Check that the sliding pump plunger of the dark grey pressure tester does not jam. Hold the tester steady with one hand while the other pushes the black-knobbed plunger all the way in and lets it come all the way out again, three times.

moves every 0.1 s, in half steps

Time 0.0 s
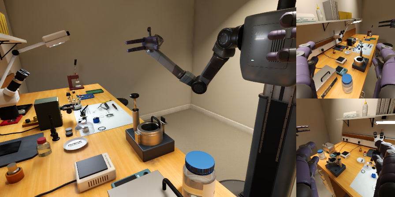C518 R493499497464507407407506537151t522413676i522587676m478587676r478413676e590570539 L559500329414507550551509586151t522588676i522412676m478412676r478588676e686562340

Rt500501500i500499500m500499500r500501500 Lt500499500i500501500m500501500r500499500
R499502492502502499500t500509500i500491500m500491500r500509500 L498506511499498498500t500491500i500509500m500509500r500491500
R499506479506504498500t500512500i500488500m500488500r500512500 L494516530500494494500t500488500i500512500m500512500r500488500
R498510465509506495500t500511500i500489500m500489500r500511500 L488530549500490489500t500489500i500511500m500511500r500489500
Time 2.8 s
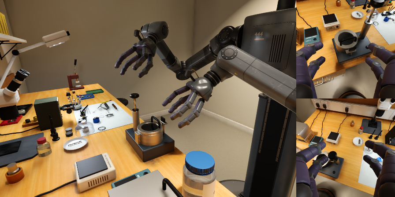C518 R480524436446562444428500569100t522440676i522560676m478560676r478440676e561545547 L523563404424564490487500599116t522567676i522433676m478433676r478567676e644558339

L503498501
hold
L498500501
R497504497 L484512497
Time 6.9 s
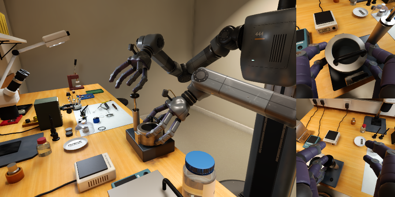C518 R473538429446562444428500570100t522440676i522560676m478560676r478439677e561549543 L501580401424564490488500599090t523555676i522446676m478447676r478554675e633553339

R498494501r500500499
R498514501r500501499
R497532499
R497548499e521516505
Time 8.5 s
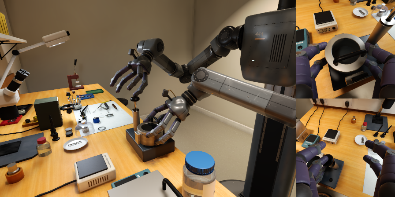C518 R473542430446562443428502570100t522440676i522560676m478560676r478440677e564551544 L501580401424564490488500599090t523555676i522446676m478447676r478554675e633553339

R497456499
R497476499
R497494499
R497516499r500500499
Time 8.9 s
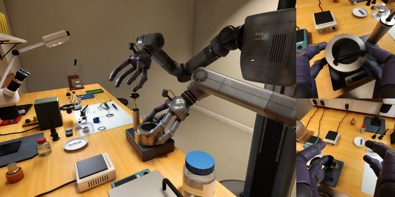C518 R473538430446562444428500570100t522440676i522560676m478560676r478440677e561549543 L501580401424564490488500599090t523555676i522446676m478447676r478554675e633553340

R497532499
R497548499
R498562501e526520507
R498570501e530522506
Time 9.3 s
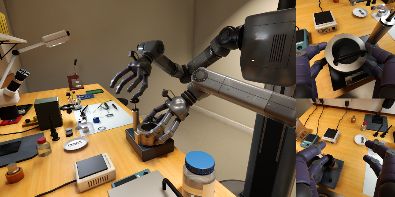C518 R473547430445561443428501570100t522440676i522560676m478560676r478440676e564551545 L501580401424564490488500599090t523555676i522446676m478447676r478554675e633553340

R498570501
R498560501
R497550499 Lt499471496i501550488m501549488r501450489
R497538499r500500501 Li501550488m501549488r501450489
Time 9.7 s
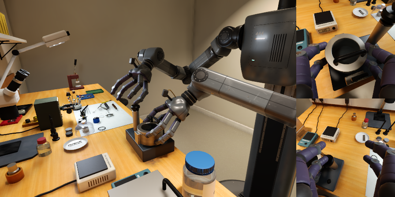C518 R473553430446560442429503570100t522440676i522560676m478560676r478440675e568553546 L501580401424564490488500599090t522555676i522446676m478447676r478554675e633553340

R497532499 Li501550487m501549487r501450488
R497514499
R497488499r500500502
R497456499e476486492
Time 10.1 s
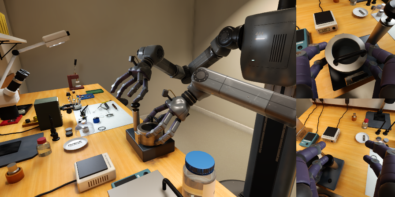C518 R473549430446562442428503570100t522440676i522560676m478560676r478440676e567552545 L501580401424564490488500599090t522555676i522446676m478447676r478554675e633553339

R497438499e470484488
R497442499e471482490
R497456499e478484491
R497476499
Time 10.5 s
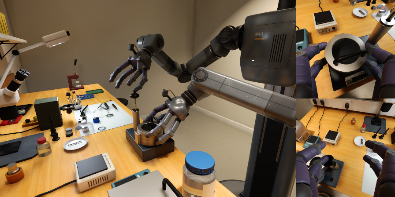C518 R473537429446562444428500570100t522440676i522560676m478560676r478440677e561549543 L501580401424564491488500599090t522555676i522446676m478447676r478554675e633553340

hold
R498500501r500500499
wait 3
R497502499
R497502497
